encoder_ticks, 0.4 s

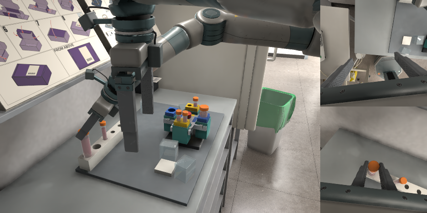R joints 97 7 -114 64 -111 53 -110, 889 -19 1050, 63 2 -78, 2 -100 0, 33. L joints 122 33 -112 90 -64 87 -129, 635 206 1230, 0 0 -100, 0 -100 0, 128. Torso joints 787. Base. Camera 523 620 1484, 15 -88 -45, -99 -16 -2
3154,2129,754,2772,785,2647,791,33,3439,2425,776,3072,1325,3043,582,128,787,0,0,2048

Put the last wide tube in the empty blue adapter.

3223,2203,763,2909,790,2692,825,28,3439,2425,776,3073,1325,3042,582,128,787,0,0,2048
